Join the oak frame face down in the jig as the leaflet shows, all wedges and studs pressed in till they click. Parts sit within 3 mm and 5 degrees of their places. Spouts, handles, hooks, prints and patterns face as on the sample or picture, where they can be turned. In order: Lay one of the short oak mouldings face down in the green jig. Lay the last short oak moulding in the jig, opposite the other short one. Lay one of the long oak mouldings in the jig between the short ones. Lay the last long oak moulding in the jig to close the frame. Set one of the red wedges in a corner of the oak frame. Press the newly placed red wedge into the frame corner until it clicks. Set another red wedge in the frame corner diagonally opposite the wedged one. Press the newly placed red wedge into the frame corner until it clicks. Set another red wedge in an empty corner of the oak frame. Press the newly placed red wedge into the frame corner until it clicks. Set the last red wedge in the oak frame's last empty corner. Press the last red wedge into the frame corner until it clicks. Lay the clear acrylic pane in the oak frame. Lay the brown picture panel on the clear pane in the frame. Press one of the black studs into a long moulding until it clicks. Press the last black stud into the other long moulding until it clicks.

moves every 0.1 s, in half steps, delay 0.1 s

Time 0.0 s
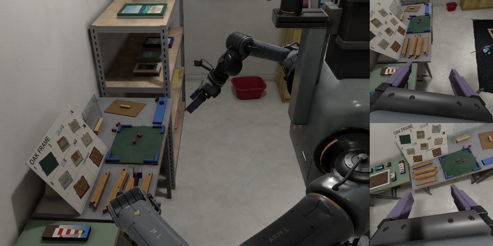C534 R498670532436576505517508598094e601639566 L459694432499567575596522481094e503630321

hold
B499499502
B497497507
B494493515
B491489522
B488485529
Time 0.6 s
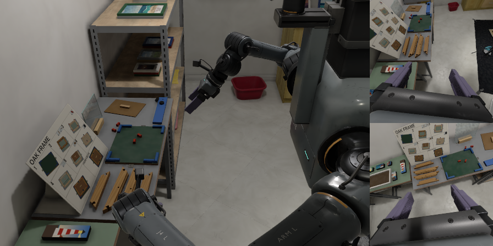C534 R497670531435576503514508599094e599639567 L461694430497567575596522484094e507630320

B485482536
B483479543
B481476549
B479473554
B476470560
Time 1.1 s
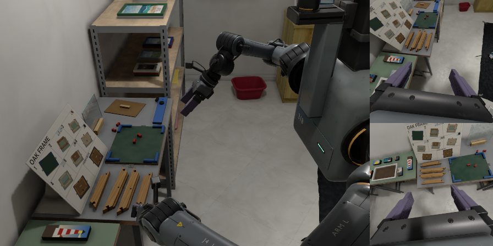C534 R490670525436576491496507600094e583639580 L472694419484567573598522502094e539630320

B474467565
B473465569
B472463572
B471462576
B470461579
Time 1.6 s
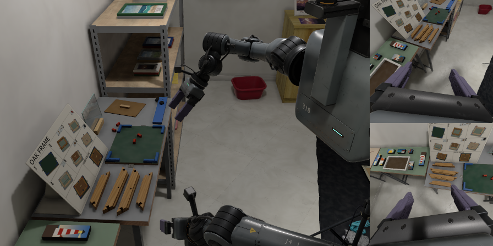C534 R482670516440576477472507596094e563639590 L491694409467567567594522525094e574630327

B470459580
B469458582
B468458583
B468458583
B469458582
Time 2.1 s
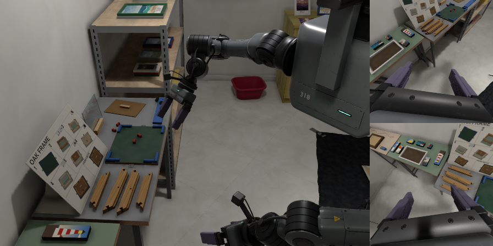C534 R476670499451576457441508581094e523639596 L521694402446567552580522556094e631630356

B470459580
B470460579
B471462576
B472463573
B473465569
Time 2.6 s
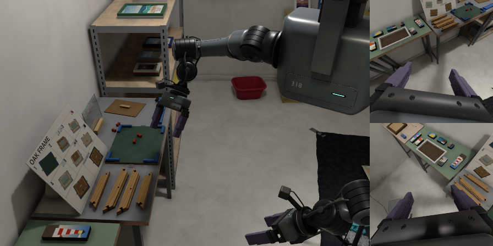C534 R475670484466576445420507560094e492639591 L546694404433567533560522577094e665630392

B474467565
B476470560
B479473555
B481476549
B483479543
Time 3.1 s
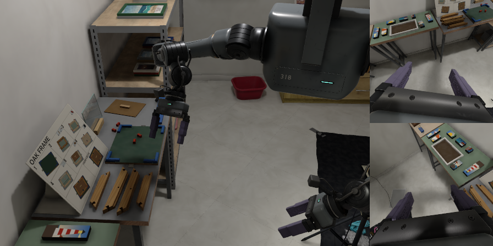C534 R477670474478576439410507542094e473639583 L563694410428567519543522587094e681630420

B485482536
B488486529
B491489522
B494492516
B497496508
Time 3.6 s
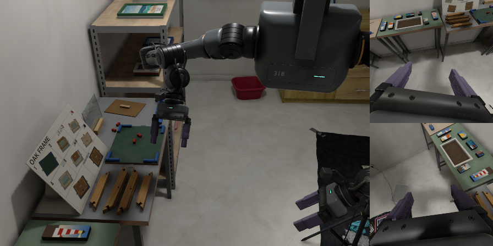C534 R479670469485576437405507531094e462639575 L572694415426567510533522592094e689630441

hold
hold
hold
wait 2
R502502499
R505504497502498499500
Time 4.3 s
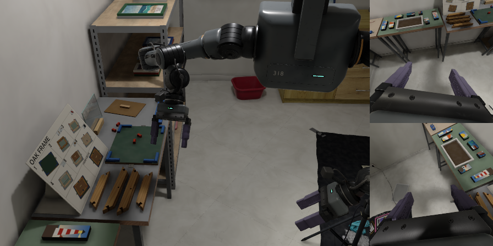C534 R479670468486576437405508530094e460639574 L573694415426567510532522592094e689630443

R510506493501496497500
R515510490501494497500
R521516488502492496500
R527520487503490493500e497498485
R532524486504488492500e494498484
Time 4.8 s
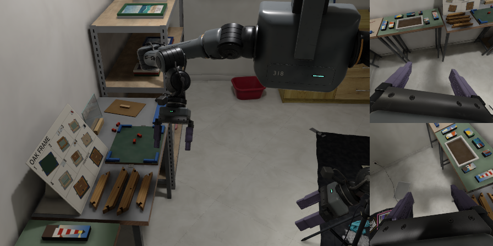C534 R483672466490577437404509526094e459637573 L573694415426567510532522592094e689630443

R535528484504488492500e492492481
R535530484504486492500e492488481
R539534486506486491500e491490480
R538540489506486491500e492488481
R537542490506484491500e492484481
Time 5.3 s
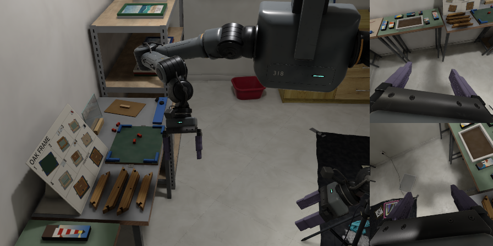C534 R492681462504581441402516515094e457635568 L573694415426567510532522592094e689630443

R535546495507484493500e493484478
R531548499507486493500
R526552502509488492500
R517556508510490493500e489472483
R509556513509492496500e490468482
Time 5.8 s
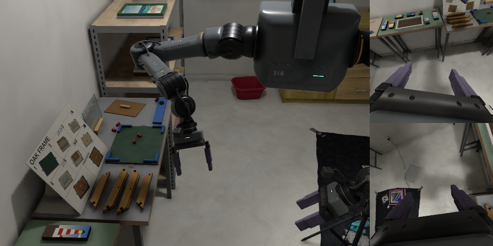C534 R502695461518584449403523503094e454629561 L573694415426567510532522592094e689630443

R501558519508492497500e494470487
R492560524508494497500e494468492
R482562531509496499500e494466492
R470558535507496500500
R460556541507498503500
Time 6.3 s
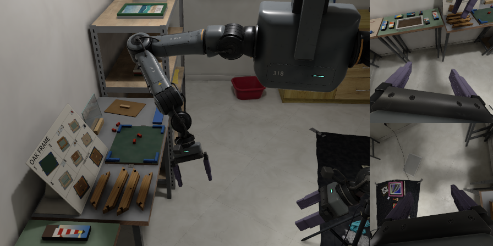C534 R499712467523588457403524499094e453620559 L573694415426567510532522592094e689630443

R453556548508500504500
R445550551506502506500e501464504 Le500498500
R439546556504504507500e501466509
R432540560503504508500e502462511
R430538569506504508500e503468512
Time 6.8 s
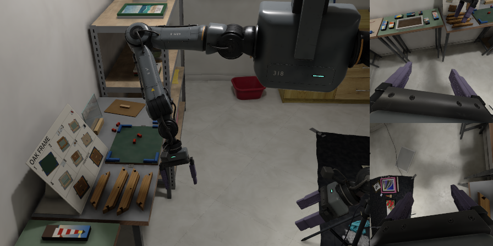C534 R487724479519590461402520501094e453612560 L573694415426567510532522592094e689630443

R429530567504504509500e505472514
R431524566504504509500e505470514
R433520569504504509500e506474516
R435514568502506511500e507476517
R441510566501504509500e507476517
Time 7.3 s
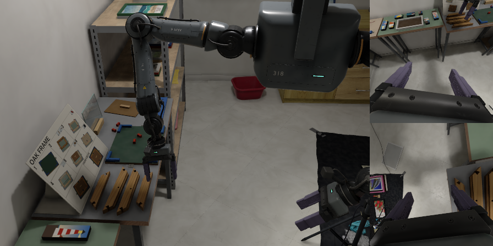C534 R467732497509593464401512505094e454604563 L573694415426567510532522592094e689630443

R444506564501504509500e507478517
R450502558501504509500e506480513
R458502552503504508500e506484513
R466500547502504506500e506488513
R471498539501502504500e505488511
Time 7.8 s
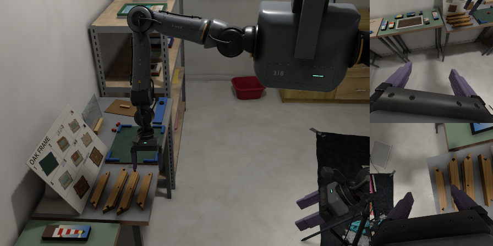C534 R452734515500594466401503510094e456597568 L573694415426567510532522592094e689630443

R475498531501502504500e504492509
R484500523501502504500
R492500513
R496500505
hold
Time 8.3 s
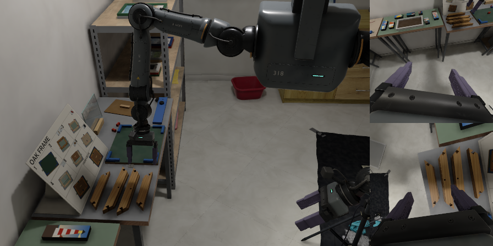C534 R447733522496594466401500511094e457596570 L573694415426567510532522592094e689630443

hold
hold
R500506500e501506502 L500506500e500508500
R500520500e501520502 L500520500e500522500
R501530502e500530500 L500532500e500532500
R501530502e500530500 L500530500e500530500
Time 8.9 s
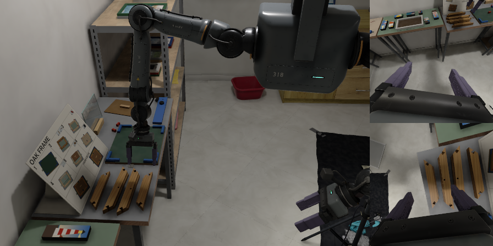C534 R447735522496594466401500511094e457598570 L573696415426567510532522592094e689632443

R500518500e500518500 L500518500e500518500
hold
hold
R499500498500500500460 L500500500
R500500500500500500460
R500500500500500500460
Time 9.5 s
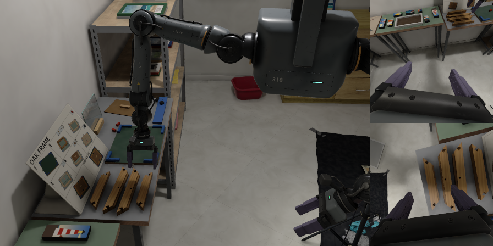C534 R447739522496594466401500511094e457602570 L573701415426567510532522592094e689636443

hold
hold
R500500500500500500466
hold
hold
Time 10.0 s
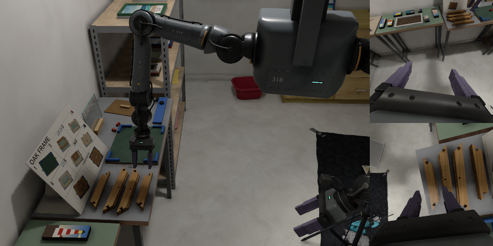C534 R447739522496594466401500511048e457602570 L573701415426567510532522592094e689636443

R501504497
R500520493
R498542487
R497564481
R496580476
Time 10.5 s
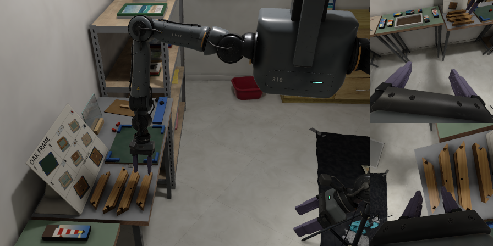C534 R447748519497594466401500511048e455611567 L573701415426567510532522592094e689636443

R498580475
R499572477501498502500
R498558482
R498544487
R498530489
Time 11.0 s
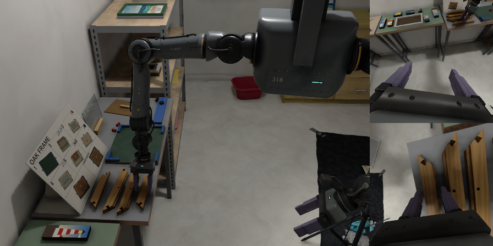C534 R446765514496594466400500510048e453627563 L573701415426567510532522592094e689636443

R497520492
R499510496
hold
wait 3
R500502500498502501500
R501500502498504501460
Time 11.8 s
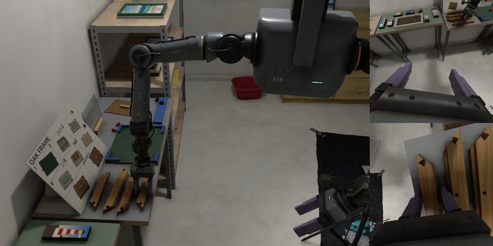C534 R446768513497594466400500510048e454631561 L573701415426567510532522592094e689636443

R501500502500502500460
R500500500500500500460
hold
hold
R500500500500500500460
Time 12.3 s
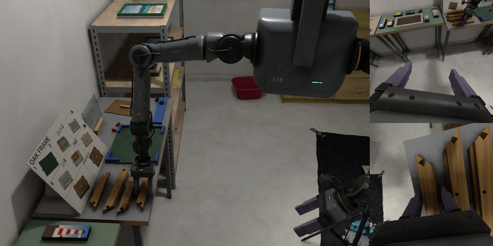C534 R446768513496594466401500511038e454631561 L573701415426567510532522592094e689636443

R500496500
R500476500
R499452503500502500500
R494432516500512500500
R488424532500526500500
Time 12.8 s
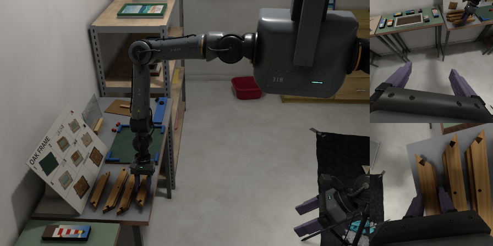C534 R446763513496594466401500512037e453626563 L573701415426567510532522592094e689636443

R482448556500544500500
R477480573500556500500
R475496582500562500500
R475496584500564500500
R475496584498562501500
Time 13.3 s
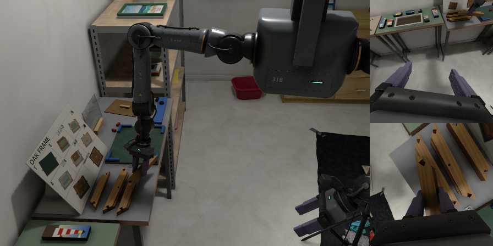C534 R441752529482594471415500552037e454613567 L573701415426567510532522592094e689636443

R475498584500562500500
R477498583500564500500e505492514
R475496584500564500500e505492514
R478496585500562500500
R478496585502562499500
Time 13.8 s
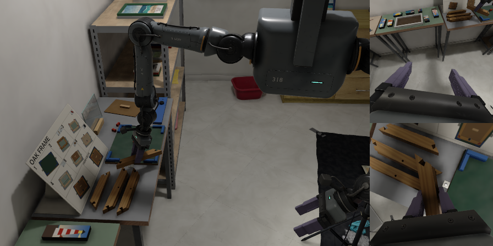C534 R434751552469594486459500591037e455610569 L573701415426567510532522592094e689636443

R481498576500556500500
R483500564501548502500
R489510544502532499500
R489516519500516500500
R494512506500506500500
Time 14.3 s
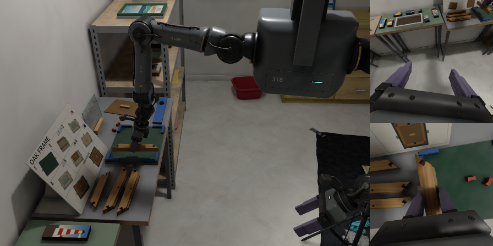C534 R429752571466594502507500600037e455611570 L573701415426567510532522592094e689636443

R497504502
hold
hold
hold
R489514498
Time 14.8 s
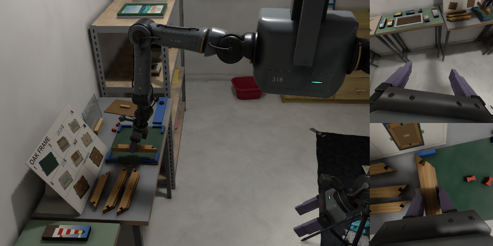C534 R428753572466594503508500600037e455611569 L573701415426567510532522592094e689636443

R479528497
R479534497
R486530500
R492524503
R499520506
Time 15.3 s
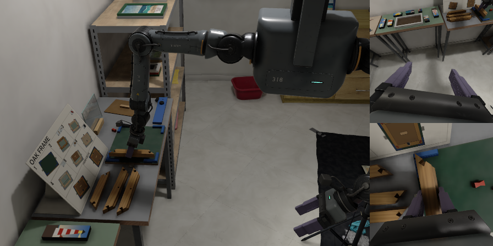C534 R424761571466594503508500600037e454618568 L573701415426567510532522592094e689636443

R501520504
R501518502
R500510500
hold
hold
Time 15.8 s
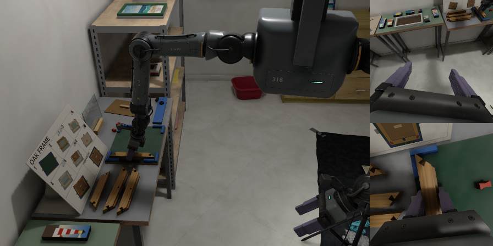C534 R424765572466594503508500600037e454623566 L573701415426567510532522592094e689636443

R500500500500502500511
hold
R500500500500500500500
hold
hold
hold
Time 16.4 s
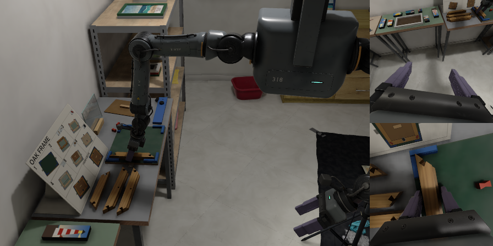C534 R424765572466594503509500600048e454624566 L573701415426567510532522592094e689636443

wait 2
R500478500
R499456498
R491436490499510498500
R486432476498522494500
R478456457498540489500
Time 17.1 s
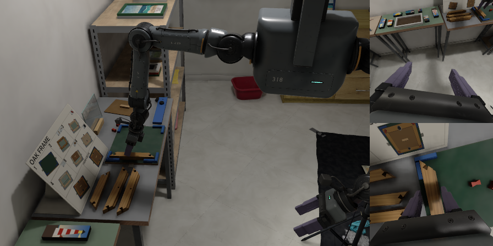C534 R423753570468595505517500599048e455611569 L573701415426567510532522592094e689636443

R471486442497554488500
R468502435497560488500
R466504436495560489500
R466504436492560488500
R465504434491560490500
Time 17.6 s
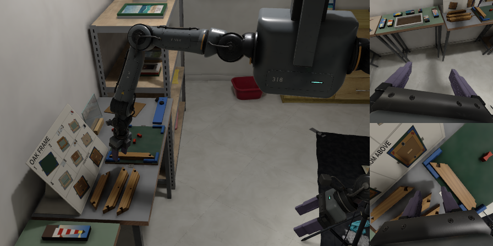C534 R415751555482598513561500579048e454615567 L573701415426567510532522592094e689636443

R466502431490560492500
R466502431490560492500
R466504431488560493500
R466504431488560496500
R464504433489560498500
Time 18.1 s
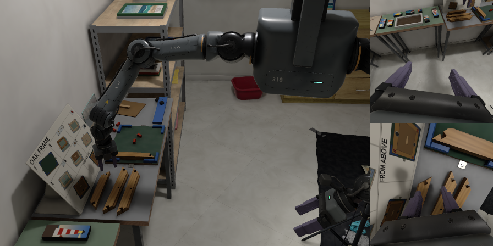C534 R405752534498600508596500527048e453631557 L573701415426567510532522592094e689636443

R464508433487558499500
R471532447490546499500
R479560466493530500500
R490568482496514501500e524574438
R497558495e526560449
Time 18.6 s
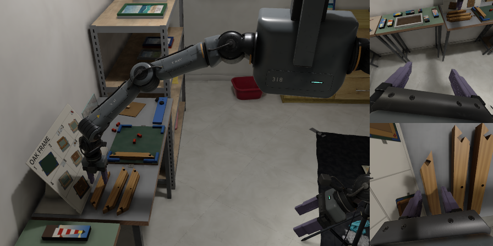C534 R399763522501600500600499490048e457649541 L573701415426567510532522592094e689636443

R497538502501500502500
R497524502
R497512499
hold
R498500501
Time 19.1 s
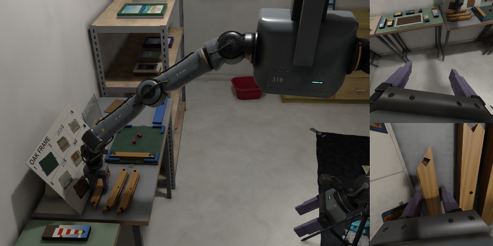C534 R398769522501600500599499490048e462658534 L573701415426567510532522592094e689636443

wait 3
R500500500500500500460
R500500500500500500460
R500500500500500500460
hold
R500500500500500500460
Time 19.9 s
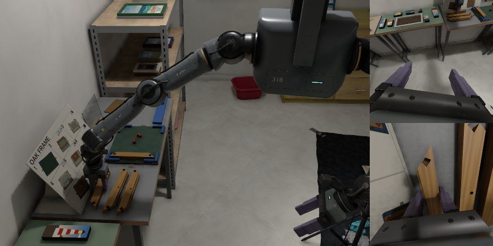C534 R398769522500600500600500490038e462657534 L573701415426567510532522592094e689636443

R500500500500500500490
R501490502500500500490
R501468502500500500490
R501442512500496500500
R505422528500488500500
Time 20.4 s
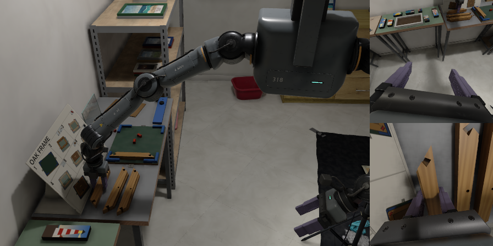C534 R398764522500600500600500491037e459653538 L573701415426567510532522592094e689636443

R513432559500476500500
R525462591500460500500
R537488615499452498500
R539496623499450498500
R537496622499448498500
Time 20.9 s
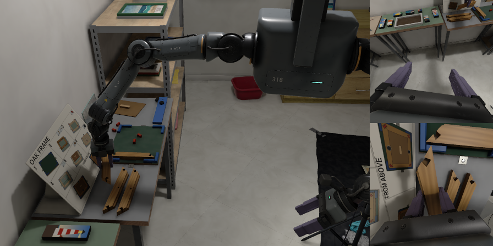C534 R405753548500600500596500528037e453624562 L573701415426567510532522592094e689636443

R537496622499448498500
R535496624500450500500
R535494624500450500500
R534494622500448500500
R534496622500448500500
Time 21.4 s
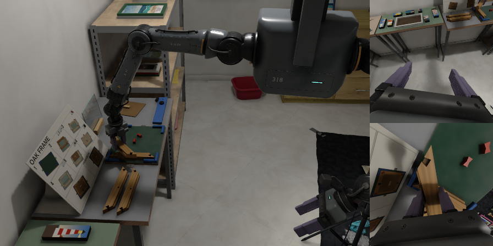C534 R415752581500600500571500570037e454616567 L573701415426567510532522592094e689636443

R534498619500450500500
R534498619500450500500
R536496621498450501500
R534496622498450501500
R530496610500452500500
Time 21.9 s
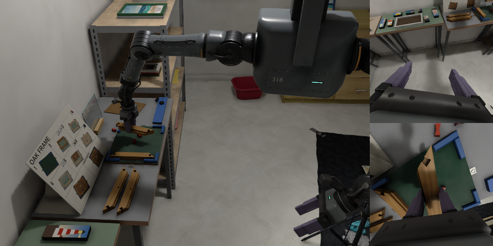C534 R425751615500600500531500595037e455628570 L573701415426567510532522592094e689636443

R527498590500460500500
R520506561500472500500
R512516535500486500500
R505518514500494500500
hold
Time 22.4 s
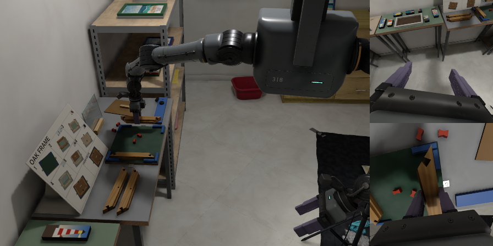C534 R430753631500600500508500600037e460641577 L573701415426567510532522592094e689636443

hold
hold
hold
hold
R499518503
R498534504
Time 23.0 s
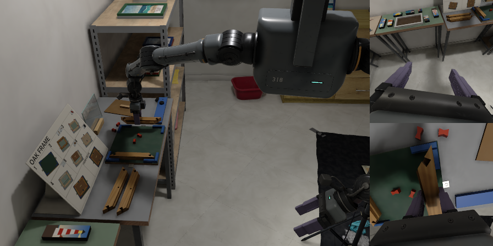C534 R429755630500600500508500600037e461642578 L573701415426567510532522592094e689636443

R502538503
R500532500
R498526497
R499520498
R500518500
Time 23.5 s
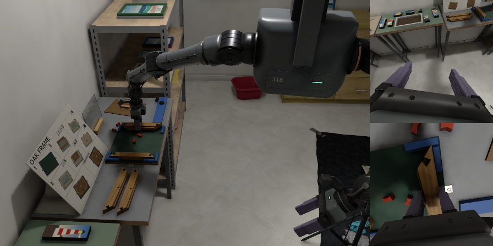C534 R429763630500600500508500600037e465650582 L573701415426567510532522592094e689636443

R500518500
hold
R500502500
hold
hold
